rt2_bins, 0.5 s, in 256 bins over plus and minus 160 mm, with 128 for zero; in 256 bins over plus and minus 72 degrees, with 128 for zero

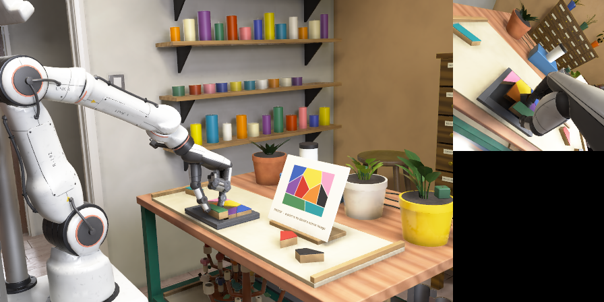R 478 56 64, 1 -17 -98, 100 1 1, 13, tips 21 42 177, 22 87 178, 9 64 89, -14 61 80, -31 60 72. Base. Camera -204 -1054 483, 54 82 -20, 83 -56 -4

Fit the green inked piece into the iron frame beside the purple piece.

0 127 127 119 128 127 128 255 128 128 128 128 128 128 128 128 128 128 128 128 128 128 128 128 128 128
